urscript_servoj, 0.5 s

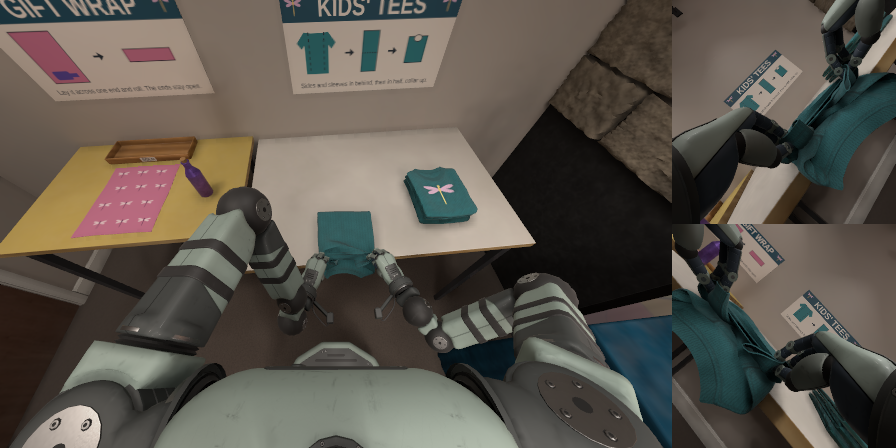R joints 55 43 43 115 -81 27 -139, 423 -115 31, 62 27 -74, 68 28 68, 0, tips 14 42 101, 23 46 105, 3 46 105, -11 41 102. L joints 89 -8 21 119 19 107 -5, 410 33 32, 63 -20 -75, -71 24 -66, 0, tips 11 -42 101, 16 -49 106, 3 -45 104, -11 -42 102. Torso joints 754. Base. Head 0 56. Camera 125 -1 675, 56 0 -83, 0 -100 0
servoj([0.9591, 0.7558, 0.7568, 2.0155, -1.4157, 0.4694, -2.4311]) # right
rq_move(255) # right
set_thumb([0.014, 0.042, 0.101]) # right
set_index([0.023, 0.046, 0.105]) # right
set_middle([0.003, 0.046, 0.105]) # right
set_ring([-0.011, 0.041, 0.102]) # right
servoj([1.5601, -0.1390, 0.3680, 2.0846, 0.3280, 1.8623, -0.0936]) # left
rq_move(255) # left
set_thumb([0.011, -0.042, 0.101]) # left
set_index([0.016, -0.049, 0.106]) # left
set_middle([0.003, -0.045, 0.104]) # left
set_ring([-0.011, -0.042, 0.102]) # left
set_torso([0.754])
set_base([0.000, 0.000, 0.0000])
set_head([-0.0002, 0.9787])

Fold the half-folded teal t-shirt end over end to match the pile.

servoj([0.9230, 0.7844, 0.8201, 2.0335, -1.3740, 0.4547, -2.4520]) # right
rq_move(236) # right
set_thumb([0.013, 0.028, 0.105]) # right
set_index([0.018, 0.050, 0.105]) # right
set_middle([0.004, 0.050, 0.105]) # right
set_ring([-0.011, 0.050, 0.102]) # right
servoj([1.5654, -0.1352, 0.3759, 2.0909, 0.3274, 1.8621, -0.1014]) # left
rq_move(235) # left
set_thumb([0.013, -0.028, 0.105]) # left
set_index([0.017, -0.050, 0.106]) # left
set_middle([0.003, -0.050, 0.105]) # left
set_ring([-0.011, -0.050, 0.102]) # left
